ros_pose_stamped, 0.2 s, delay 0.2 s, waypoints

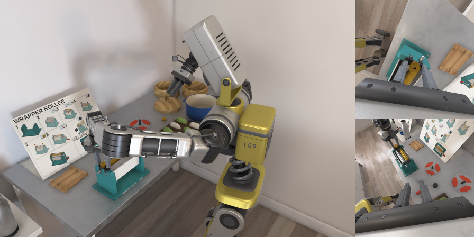R 360 -148 1179, 39 59 -71, 84 -55 0, 24. L 481 245 1009, 0 -1 -100, 100 8 0, 36. Base. Camera -200 998 1794, 36 -78 -51, -91 -41 -1
right_pose: {position: {x: 0.3603, y: -0.1476, z: 1.1792}, orientation: {x: -0.813, y: -0.438, z: -0.337, w: 0.184}}
right_gripper: {position: 0.0242}
left_pose: {position: {x: 0.4812, y: 0.2453, z: 1.0087}, orientation: {x: 0.678, y: 0.735, z: -0.003, w: 0.002}}
left_gripper: {position: 0.0355}
base: {forward: 0.0000, left: 0.0000, turn_left: 0.000}

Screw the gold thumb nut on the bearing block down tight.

right_pose: {position: {x: 0.3605, y: -0.1477, z: 1.1792}, orientation: {x: -0.813, y: -0.439, z: -0.336, w: 0.184}}
left_pose: {position: {x: 0.4808, y: 0.2459, z: 1.0088}, orientation: {x: 0.679, y: 0.734, z: -0.003, w: 0.001}}
left_gripper: {position: 0.0215}
